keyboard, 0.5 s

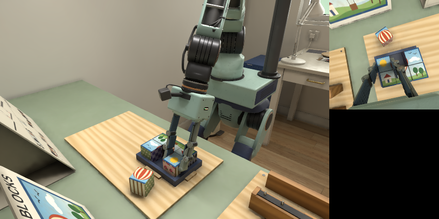R 22 391 475, -24 94 -24, -70 0 71, 44. Base. Camera 453, -1 46 89, 100 2 0

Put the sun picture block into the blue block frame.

> f2 z11
